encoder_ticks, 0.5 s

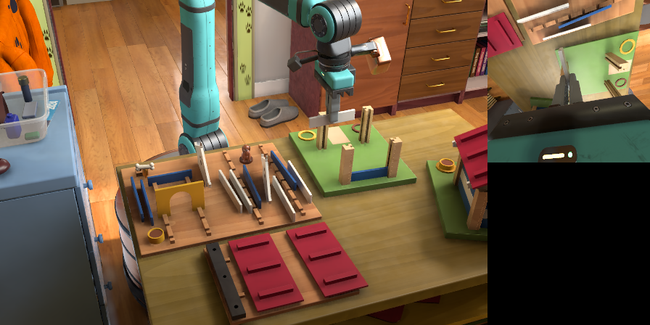R joints -7 -3 97 3 85 -70, 624 76 201, 1 5 -100, -97 24 0, 5. Camera 1525 -630 839, -73 39 -56, 47 88 -1
1974,2011,3150,2082,3018,1250,5

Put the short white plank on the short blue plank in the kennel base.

1889,2070,3131,2095,2967,1341,0
